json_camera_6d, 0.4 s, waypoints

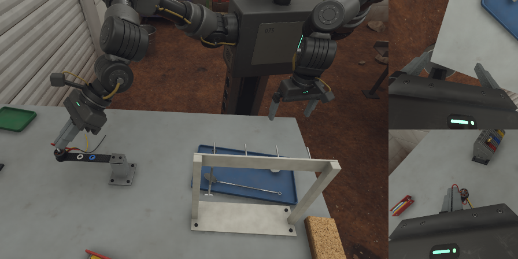R -316 31 556, -64 76 11, -61 -59 53, 1. L 301 -49 741, -2 68 73, -99 10 -12, 110. Camera 574, 2 -68 -73
{"right": {"position": [-0.316, 0.031, 0.556], "rotation": [-0.473, -0.271, -0.838, -0.610, -0.586, 0.534], "gripper": 0.001}, "left": {"position": [0.301, -0.049, 0.741], "rotation": [0.154, 0.723, -0.673, -0.988, 0.100, -0.118], "gripper": 0.110}}

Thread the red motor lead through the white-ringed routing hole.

{"right": {"position": [-0.315, 0.031, 0.556], "rotation": [-0.436, -0.312, -0.844, -0.610, -0.587, 0.532], "gripper": 0.000}, "left": {"position": [0.302, -0.048, 0.741], "rotation": [0.154, 0.723, -0.674, -0.988, 0.100, -0.119], "gripper": 0.110}}
